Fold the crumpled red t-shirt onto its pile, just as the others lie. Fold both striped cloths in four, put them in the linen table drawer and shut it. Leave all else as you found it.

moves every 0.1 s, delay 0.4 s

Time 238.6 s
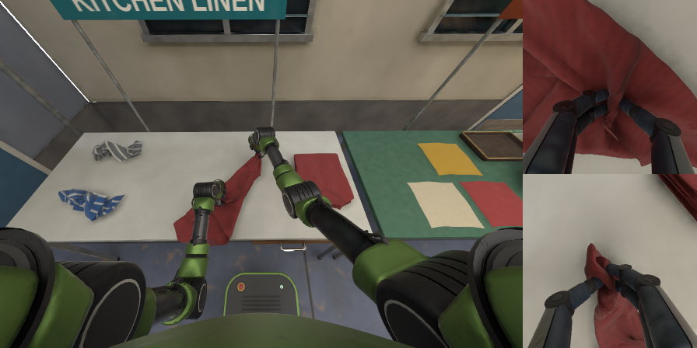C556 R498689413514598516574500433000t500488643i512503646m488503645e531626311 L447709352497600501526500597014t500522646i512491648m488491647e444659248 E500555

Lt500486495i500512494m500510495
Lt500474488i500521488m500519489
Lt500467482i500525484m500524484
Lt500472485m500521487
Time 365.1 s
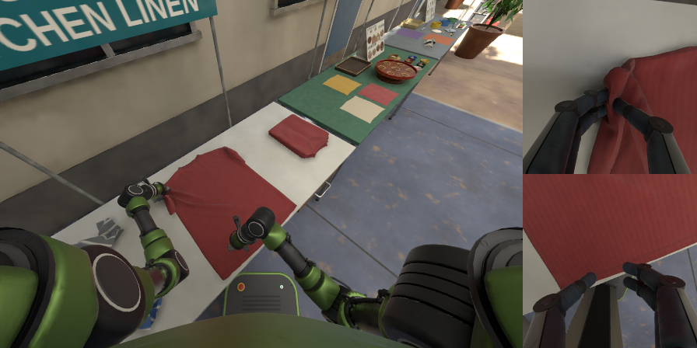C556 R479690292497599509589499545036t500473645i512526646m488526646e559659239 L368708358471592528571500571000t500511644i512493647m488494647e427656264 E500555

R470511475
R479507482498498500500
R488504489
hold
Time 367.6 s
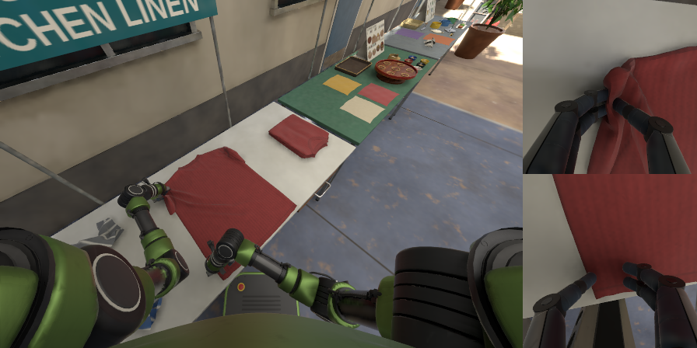C556 R459709276498600503581500559036t500473645i512526646m488526646e551659245 L368708358471592528571500571000t500511644i512493647m488494647e427656264 E500555

Rm500501501
hold
hold
R502503500t500505500i500496500m500496501
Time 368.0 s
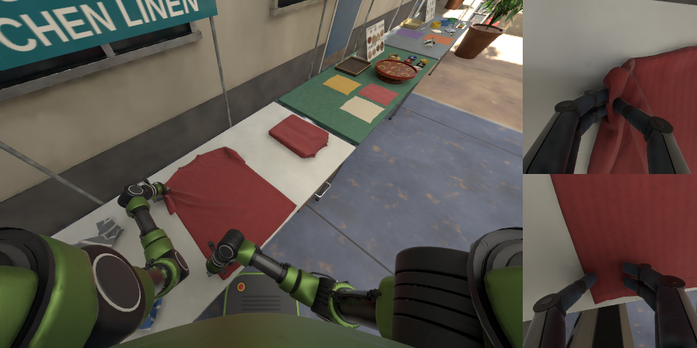C556 R459711276498600503580500560036t500473645i512526646m488526646e551660245 L368708358471592528571500571000t500511644i512493647m488494647e427656264 E500555

R503503501
R504503501i500496500
R504504501t500505500i500496500m500496500
R505503501i500496500m500496500
R505503502t500505500i500496500
R505503502t500504500i500496500m500497501
R505503502t500504500i500496500m500497501
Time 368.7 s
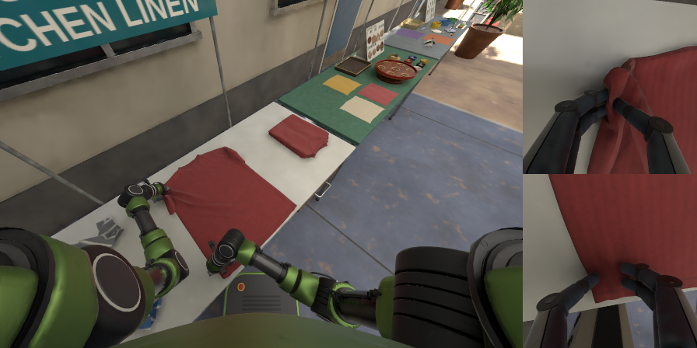C555 R459711276498600503580500560029t500477645i512523646m488523646e551660245 L368708358471592528571500571000t500511644i512493647m488494647e427656264 E500555

R505503501t500504500i500496500m500497501
R505503501t500504501i500496501m500497501
R505503501t500504501i500496501m500497501
R505503502t500505500i500496500m500497501
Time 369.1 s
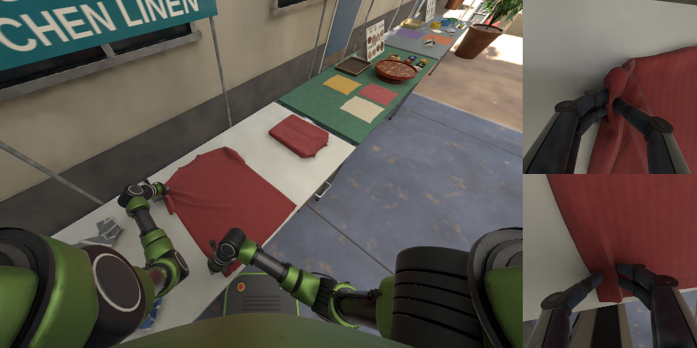C555 R460711277498600503580500560019t500482645i512518646m488518646e551660245 L368708358471592528571500571000t500511644i512493647m488494647e427656264 E500555

R506504502t500506500i500495500m500496501
Rt500506500i500495500m500496501
R505504501t500501500i500495500m500496500
R504504500i500494500m500495500
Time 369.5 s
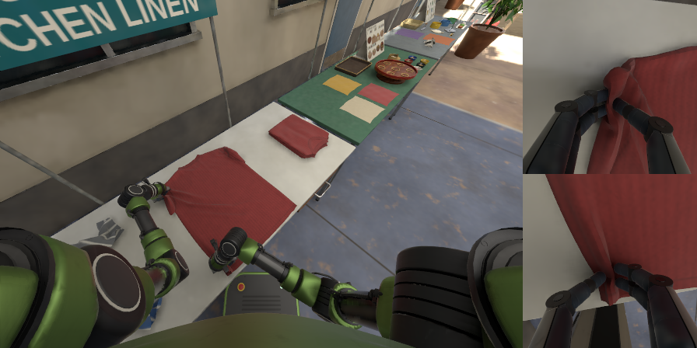C555 R461711278497600503580501560010t500486646i512514647m488514646e552660245 L368708359471592528571500571000t500511644i512493647m488494647e427656264 E500555

Rt500500499i500494500m500495500
Ri500494499m500495500
Ri500493499m500495500
Rt500507497i500494497m500496498
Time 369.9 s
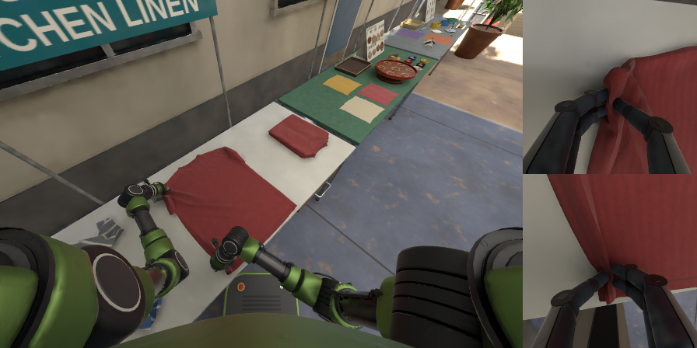C555 R462711278497600502580501560003t500490646i512509647m488510647e552660245 L368708359471592528571500571000t500511644i512493647m488494647e427656264 E500555

Rt500520490i500485492m500487493
Rt500531482i500477487m500479488
Rt500533479i500475485m500476486
hold
hold
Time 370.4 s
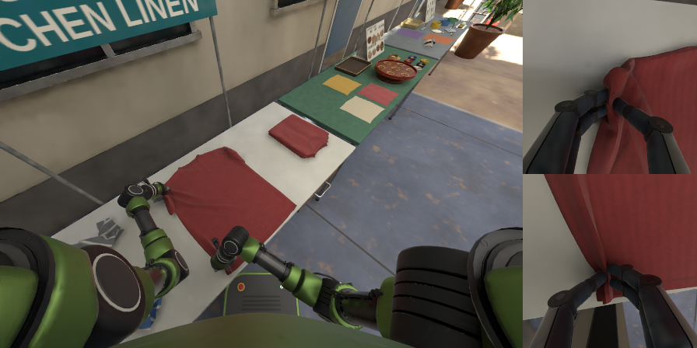C556 R462711279497600503580501560001t500487646i512505647m488506647e552660244 L368708358471592528571500571000t500511644i512493647m488494647e427656264 E500555

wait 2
R502501499 L501496500499500501500
R503499500499500501500 L502493500498500502500
R504494501498500502500 L504488502497500504500
R504489502496500504500 L505483503496500505500
R505485503495500505500 L508479505494500507500
